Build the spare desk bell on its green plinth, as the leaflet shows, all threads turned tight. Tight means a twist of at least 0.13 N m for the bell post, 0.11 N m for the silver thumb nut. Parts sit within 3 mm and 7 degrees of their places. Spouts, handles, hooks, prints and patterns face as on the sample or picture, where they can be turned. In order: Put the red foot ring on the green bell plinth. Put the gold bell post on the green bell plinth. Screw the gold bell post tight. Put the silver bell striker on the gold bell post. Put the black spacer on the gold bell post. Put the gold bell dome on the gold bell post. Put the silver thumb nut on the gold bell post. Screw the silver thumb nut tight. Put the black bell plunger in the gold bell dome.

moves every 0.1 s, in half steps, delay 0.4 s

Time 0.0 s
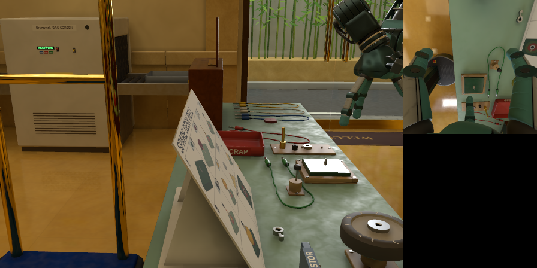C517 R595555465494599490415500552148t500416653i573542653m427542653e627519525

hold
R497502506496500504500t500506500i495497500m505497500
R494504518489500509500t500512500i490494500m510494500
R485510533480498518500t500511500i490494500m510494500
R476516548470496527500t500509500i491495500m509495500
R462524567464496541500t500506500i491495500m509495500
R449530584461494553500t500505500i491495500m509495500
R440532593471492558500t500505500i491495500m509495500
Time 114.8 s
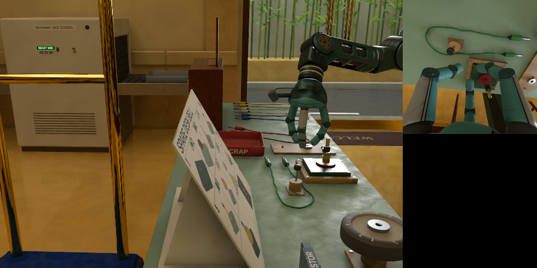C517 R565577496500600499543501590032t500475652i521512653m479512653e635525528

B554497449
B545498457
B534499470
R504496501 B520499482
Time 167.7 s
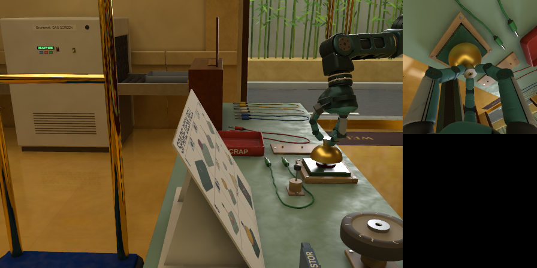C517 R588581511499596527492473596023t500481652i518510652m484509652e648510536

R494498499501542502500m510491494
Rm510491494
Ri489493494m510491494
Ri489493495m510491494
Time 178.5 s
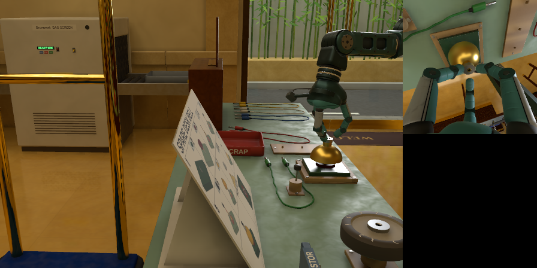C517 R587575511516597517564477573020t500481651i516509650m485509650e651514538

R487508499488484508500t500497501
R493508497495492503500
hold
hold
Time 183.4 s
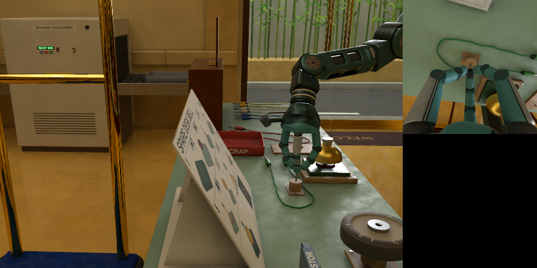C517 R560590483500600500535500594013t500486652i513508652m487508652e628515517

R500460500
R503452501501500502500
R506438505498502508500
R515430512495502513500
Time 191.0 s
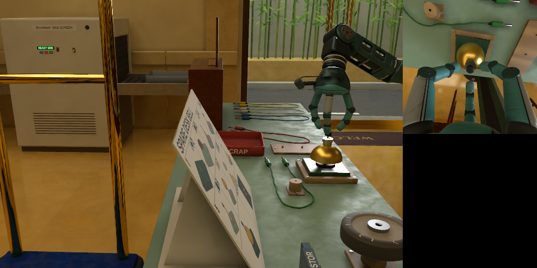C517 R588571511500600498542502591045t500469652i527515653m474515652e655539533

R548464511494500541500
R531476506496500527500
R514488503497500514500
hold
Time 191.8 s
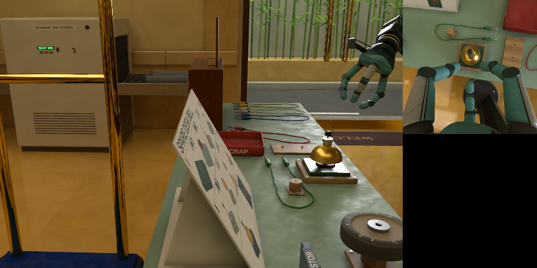C517 R604554515451587489534531589045t500469652i527515653m474515652e692548535

R500500500
hold
hold
hold
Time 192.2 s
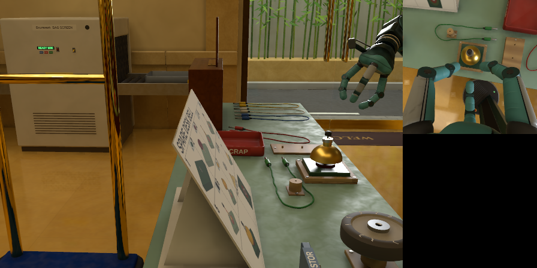C517 R604554515451587489534531589045t500469652i527515653m474515652e692548535

hold
hold
hold
hold
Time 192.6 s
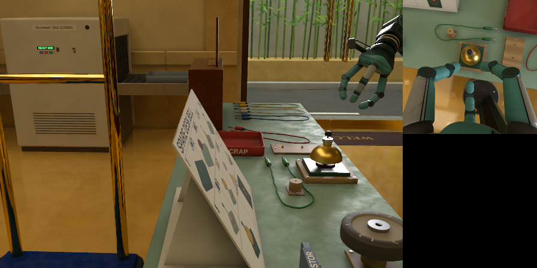C517 R604554515452587489534530589045t500469652i527515653m474515652e692548535

hold
hold
hold
hold
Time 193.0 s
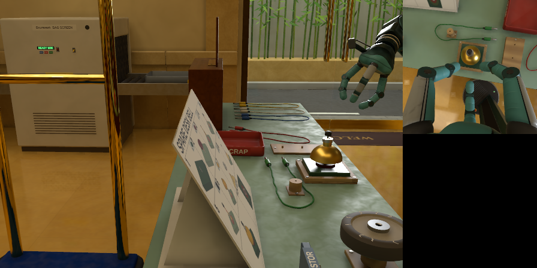C517 R604554515452587489534530589045t500469652i527515653m474515652e692548535

done
